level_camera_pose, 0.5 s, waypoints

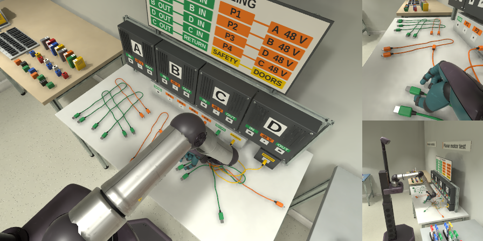R 40 934 392, -50 82 -29, -50 0 86, 16, tips 15 26 124, 15 69 126, 7 44 74, -10 41 66, -22 39 59. Base. Camera 1760, 2 83 56, 100 -3 0
R510733348450582471450500586016t500500500i500500500m500500500r500500500l500500500 B500500500

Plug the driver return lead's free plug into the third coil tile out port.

R508737347450582471450500586015t500502500i500497500l500500499
